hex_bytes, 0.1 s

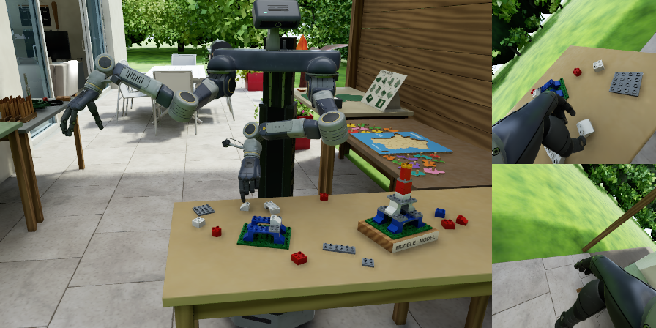R -554 335 1298, 0 100 0, -65 0 -76, 96, tips 15 -12 123, 21 106 124, 4 106 125, -13 107 122, -28 104 102. L -2 578 1288, 0 100 0, 16 0 99, 28, tips 15 -17 124, 15 -76 125, 6 -44 74, -10 -40 66, -22 -39 59. Base. Camera 632, 0 33 94, 100 0 0

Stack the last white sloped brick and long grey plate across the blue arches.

8008008008008008000008008008008008008008008008008008008008008008007FB7F584D800800800B61800800800800800800800800800800800800800800800800800800
